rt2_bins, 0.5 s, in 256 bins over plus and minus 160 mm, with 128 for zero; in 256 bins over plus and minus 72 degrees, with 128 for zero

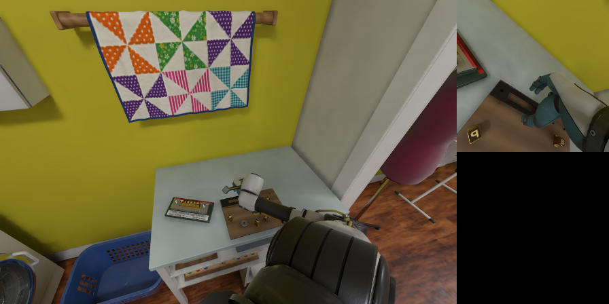R 360 -516 60, 0 0 -100, 82 -57 0, 59, tips 15 10 125, 24 84 126, 6 84 125, -10 40 66, -22 40 60. Base. Head -50 39. Camera 46 -71 770, 51 -59 -63, -76 -65 0

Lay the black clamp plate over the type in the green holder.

0 129 127 111 128 129 129 122 128 131 128 128 123 128 128 124 128 128 128 128 128 128 128 128 128 128 128 128
